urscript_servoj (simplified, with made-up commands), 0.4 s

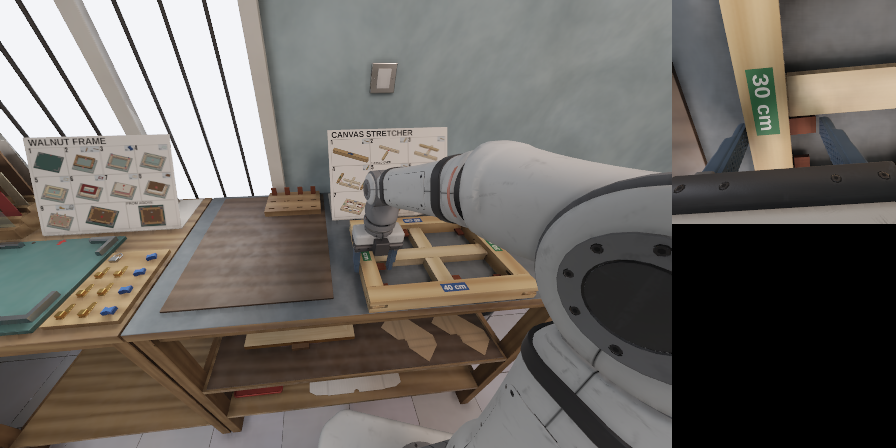R joints -22 0 116 0 63 5, 421 144 28, 0 0 -100, 28 -96 0, 75. Torso joints 255. Base. Camera 10 166 461, 79 15 -60, 18 -98 0
servoj([-0.3781, 0.0083, 2.0282, 0.0045, 1.1062, 0.0941])
rq_move(81)
set_torso([0.255])
set_base([0.000, 0.000, 0.0000])

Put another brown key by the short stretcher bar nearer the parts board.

servoj([-0.4341, 0.0093, 1.8997, -0.0213, 1.1446, 0.1833])
